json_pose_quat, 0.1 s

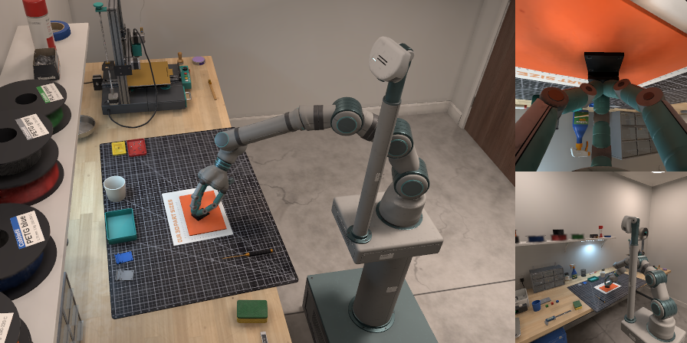R 161 741 43, -35 55 -76, -93 -16 32, 0, tips 0 -6 179, 8 7 180, -10 7 180. Camera -1205 845 1379, 74 -18 -64, -20 -98 4
{"arm": {"position": [0.161, 0.741, 0.043], "rotation": [0.083, -0.685, 0.641, 0.337], "gripper": 0.000, "thumb": [0.000, -0.006, 0.179], "index": [0.008, 0.007, 0.180], "middle": [-0.010, 0.007, 0.180]}}

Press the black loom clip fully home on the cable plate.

{"arm": {"position": [0.159, 0.739, 0.027], "rotation": [0.079, -0.685, 0.643, 0.335], "gripper": 0.022, "thumb": [0.000, 0.019, 0.161], "index": [-0.025, -0.015, 0.150], "middle": [0.024, -0.013, 0.150]}}
